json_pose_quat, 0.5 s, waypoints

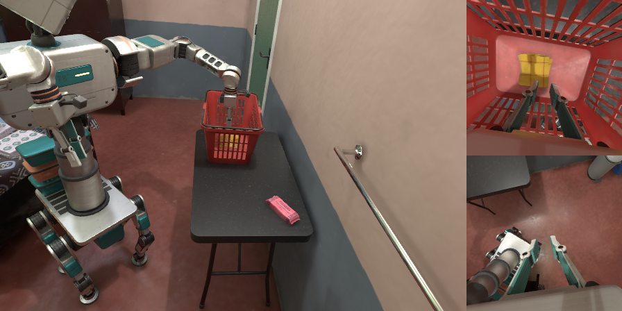R 425 -120 369, 18 10 -98, 69 -72 6, 30. L 337 676 144, 3 2 -100, 63 -78 0, 29. Camera 1175 -363 896, -49 65 -58, 75 65 9
{"right": {"position": [0.425, -0.120, 0.369], "rotation": [0.011, -0.921, -0.376, -0.104], "gripper": 0.030}, "left": {"position": [0.337, 0.676, 0.144], "rotation": [0.006, -0.943, -0.331, -0.018], "gripper": 0.029}}

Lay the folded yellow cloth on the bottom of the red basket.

{"left": {"position": [0.322, 0.694, 0.065], "rotation": [0.030, -0.966, -0.222, -0.132], "gripper": 0.022}}
